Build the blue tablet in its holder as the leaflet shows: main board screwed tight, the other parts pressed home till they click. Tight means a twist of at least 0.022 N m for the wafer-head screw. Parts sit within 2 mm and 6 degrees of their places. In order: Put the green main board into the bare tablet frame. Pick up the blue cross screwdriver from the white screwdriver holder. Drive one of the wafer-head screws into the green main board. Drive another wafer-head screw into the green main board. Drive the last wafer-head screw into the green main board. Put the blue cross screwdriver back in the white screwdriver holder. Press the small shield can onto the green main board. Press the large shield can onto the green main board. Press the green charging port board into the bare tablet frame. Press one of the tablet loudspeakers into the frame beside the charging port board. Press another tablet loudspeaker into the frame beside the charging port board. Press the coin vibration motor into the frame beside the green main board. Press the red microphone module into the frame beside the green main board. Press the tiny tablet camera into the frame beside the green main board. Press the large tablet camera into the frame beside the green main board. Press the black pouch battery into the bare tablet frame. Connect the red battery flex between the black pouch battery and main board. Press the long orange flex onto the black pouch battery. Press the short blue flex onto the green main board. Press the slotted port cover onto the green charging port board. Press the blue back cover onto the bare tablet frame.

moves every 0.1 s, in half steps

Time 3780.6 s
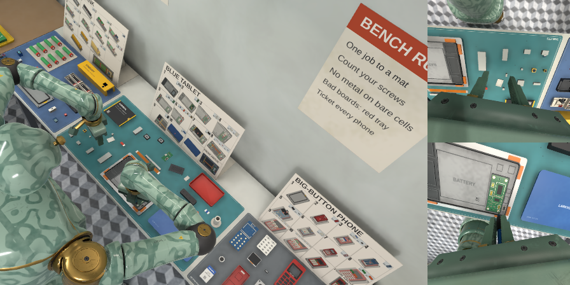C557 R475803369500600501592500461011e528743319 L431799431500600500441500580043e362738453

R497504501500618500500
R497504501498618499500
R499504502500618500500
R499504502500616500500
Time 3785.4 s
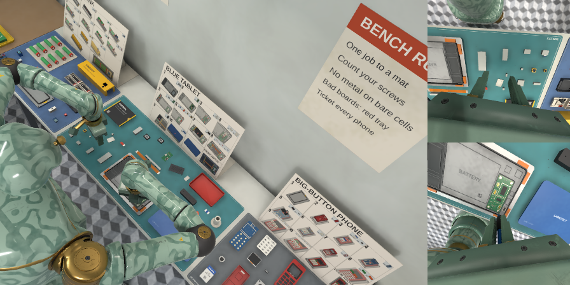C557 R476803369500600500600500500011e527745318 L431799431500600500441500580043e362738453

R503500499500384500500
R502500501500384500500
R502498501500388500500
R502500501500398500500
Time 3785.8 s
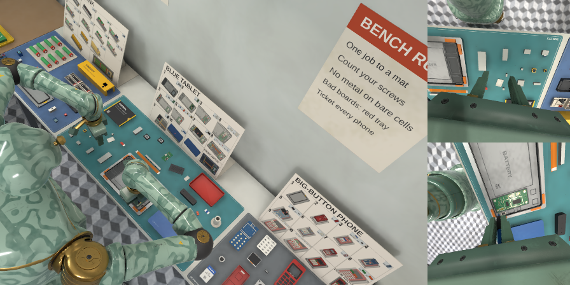C557 R476803370500600500568500573011e526749317 L431800431500600500441500580043e362738453

R502500501500410500500
R502500501500430500500
R499498502501452498500
R498500499501474498500
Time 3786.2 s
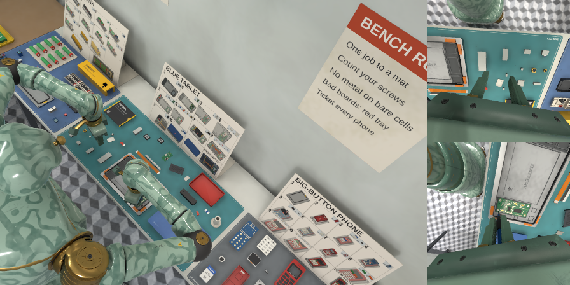C557 R476803370500600500529500596011e526751317 L431799431500600500441500580043e362738453

R498502499
R498504499
R498504499
hold
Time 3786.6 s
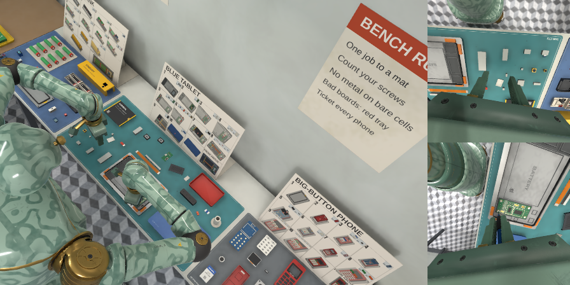C557 R476803370500600500527499596011e525752317 L431799431500600500441500580043e362738453

hold
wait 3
R501502498499546502500
R499504497499594502500e503492499
R499504497500614500500
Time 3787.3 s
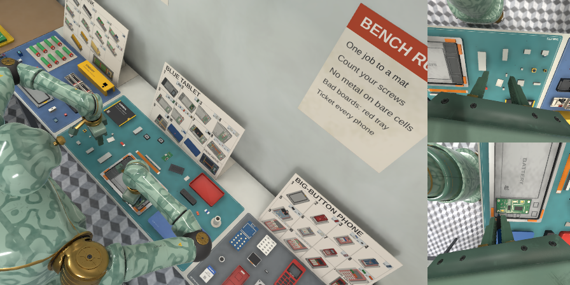C557 R476803370499600500557500583011e526751317 L431799431500600500441500580043e362738453

R499504497500616500500
R496504498500616500500
R496504498500618500500
R498504499500618500500
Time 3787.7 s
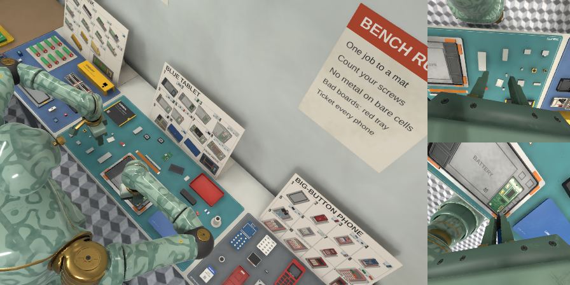C557 R476803369499600500597500523011e527746318 L431799431500600500441500580043e362738453

R497504501500616500500e502490505
R497504501500616500500
R497504501500618500500
R499504502500618500500
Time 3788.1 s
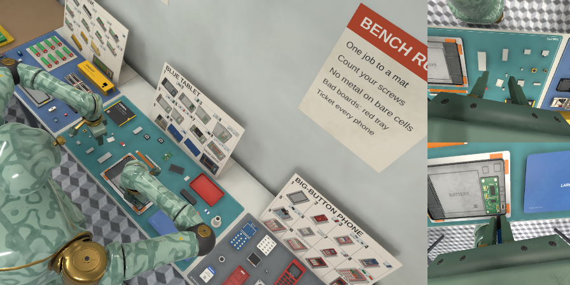C557 R475804369499600501575501434011e527743319 L431799431500600500441500580043e362738453

R499504502500616500500
R498504504498616499500
R500506504498618499500
R501506503500618500500e499490506
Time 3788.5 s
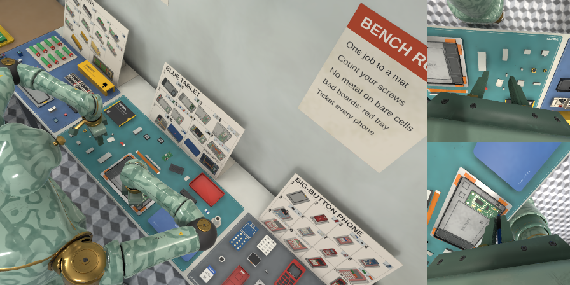C557 R475804370499600500500500400011e528738322 L431799431500600500441500580043e362738453

R501506503501616498500
R503506503500616500500
R502506501500616500500
R504506502500618500500
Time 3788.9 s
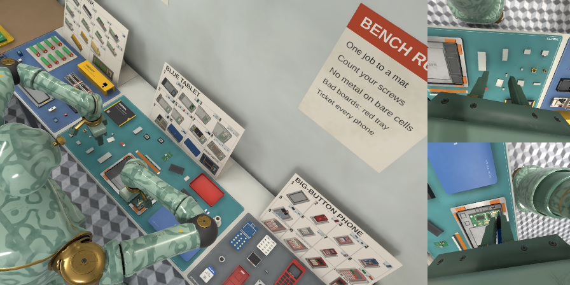C557 R475804371499600500425500434011e528734323 L431799431500600500441500580043e362738453

R504506502500618500500e501490503
R503506499500616500500
R503506499500616500500
R503506499500616500500
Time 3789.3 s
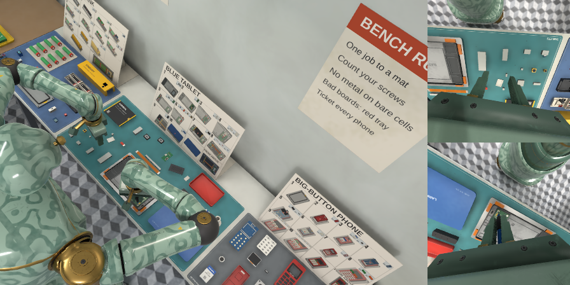C557 R475804371500600501400500501011e528731323 L431799431500600500441500580043e362738453

R503506499500618500500
R503506497500618500500
R502506496500616500500e499490502
R502506496500616500500
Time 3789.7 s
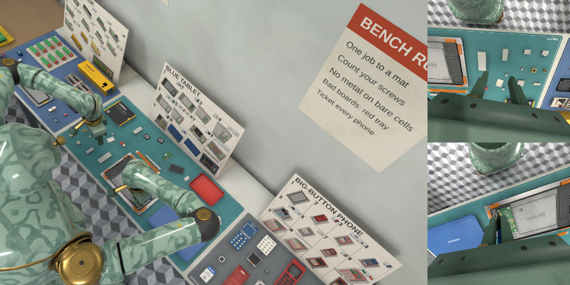C557 R476804371500600500443499582011e528727324 L431799431500600500441500580043e362738453

R501506498500610500500
R499506497500570500500
R500506500500528500500
hold
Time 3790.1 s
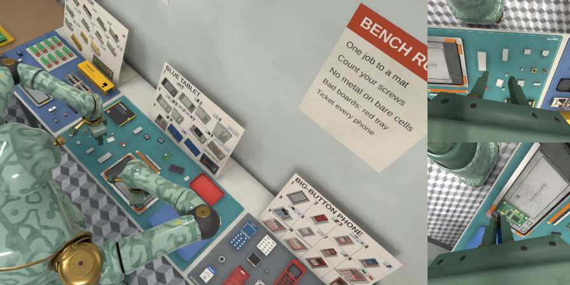C557 R476804370500600500492500600011e527724325 L431799431500600500441500580043e362738453

hold
R500500500
R500494500500492500500
R500494500500452500500
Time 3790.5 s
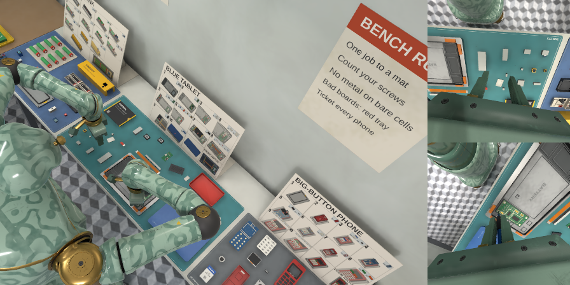C557 R476803370500600500491500600011e528724325 L431800431500600500441500580043e362738453

R499496502500410500500
R499498502500390500500
R497498501500386500500e503524493
R497500501500384500500
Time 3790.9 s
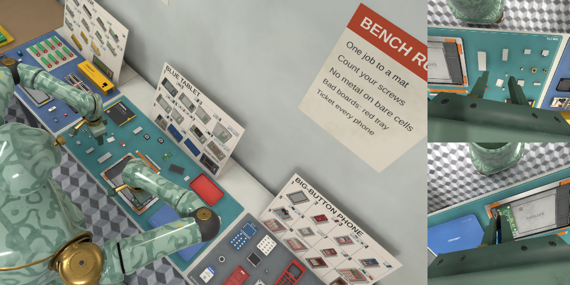C557 R476803371500600500435500576011e528727324 L431799431500600500441500580043e362738453

R497500501500384500500
R497500501500386500500
R496500500501386498500
R494500498501384498500
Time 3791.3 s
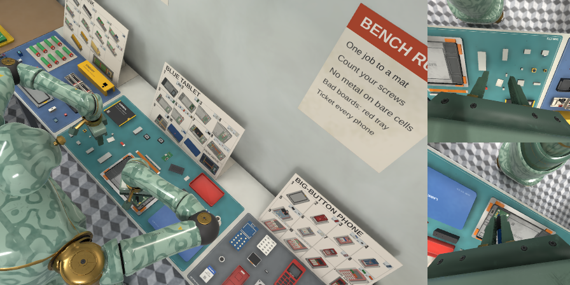C557 R475803371500600500400500491011e528731323 L431799431500600500441500580043e362738453

R496500498500384500500
R499498497500386500500e499526491
R499500497500386500500
R497500497500384500500
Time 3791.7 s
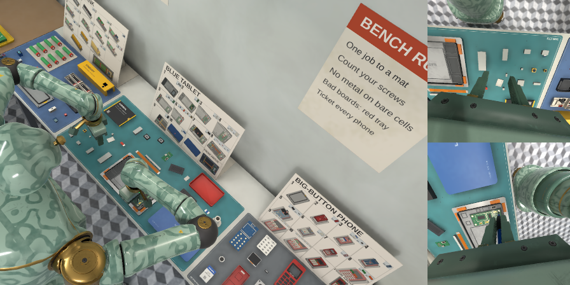C557 R475803371500600500440500420011e528736322 L431799431500600500441500580043e362738453

R497500497500384500500
R498500495501384498500
R501500494503386499500
R502498496500386500500
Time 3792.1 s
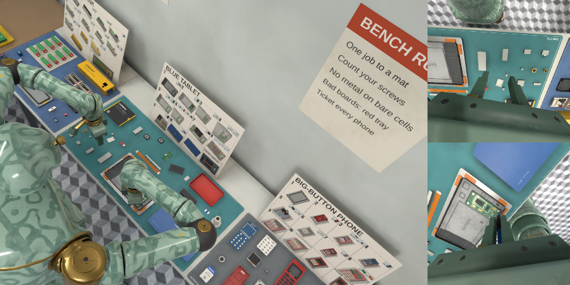C557 R475803370500600501520501402011e528740320 L431799431500600500441500580043e362738453

R502498496500384500500e498524490
R501500498500384500500
R503500499500384500500
R504500500500386500500
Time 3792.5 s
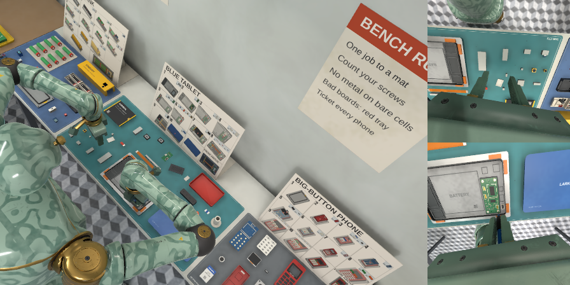C557 R475803369499600500581500441011e527744319 L431799431500600500441500580043e362738453

R503500499500386500500
R503500497503384499500
R503500499500384500500e495528491
R502498501500384500500
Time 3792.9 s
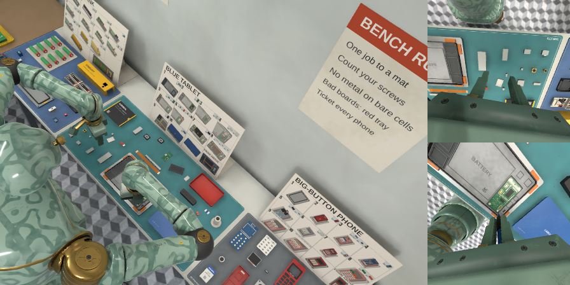C557 R476803369500600500595500531011e526749317 L431799431500600500441500580043e362738453

R501498503500386500500
R501500503500396500500
R502500501500410500500
R500500500500432500500
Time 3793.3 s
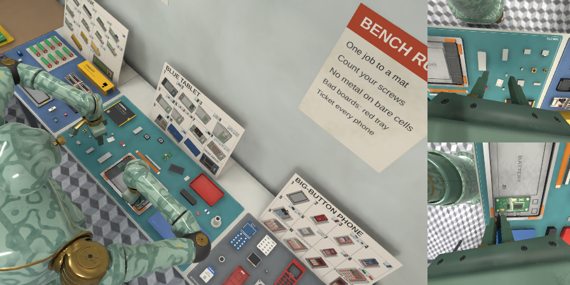C557 R476803370499600500554500584011e525753316 L431799431500600500441500580043e362738453

R500500500500452500500
R498500499500474500500
R500502500
R500504500
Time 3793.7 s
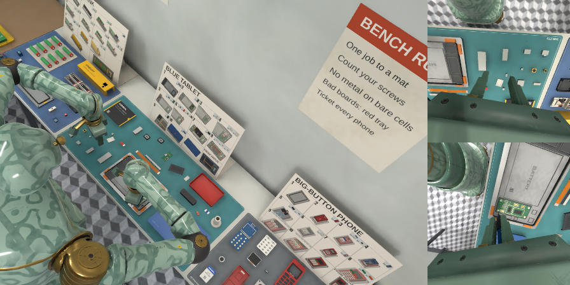C557 R476803370499600500527500596011e525754316 L431799431500600500441500580043e362738453

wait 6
R498502499
R498500499
R498502499
hold
R498504499
hold
hold
hold
hold
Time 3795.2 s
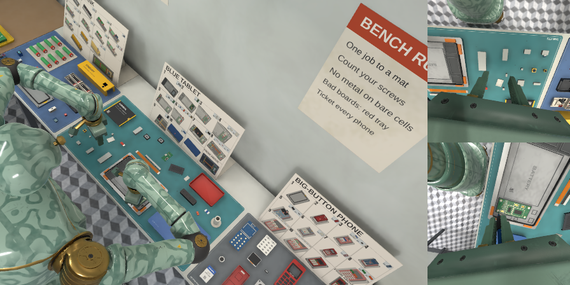C557 R476803370500600500527500596011e525754316 L431799431500600500441500580043e362738453

R496504498500548500500
R497504497500594500500e504492500
R497504497502614501500
R497502497502616501500
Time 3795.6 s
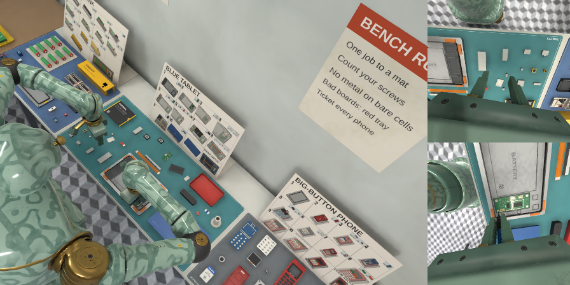C557 R476804370500600500572500569011e525752316 L431799431500600500441500580043e362738453

R496502498500618500500
R496502498499618502500
R496504498500618500500
R496504498500618500500e502486505
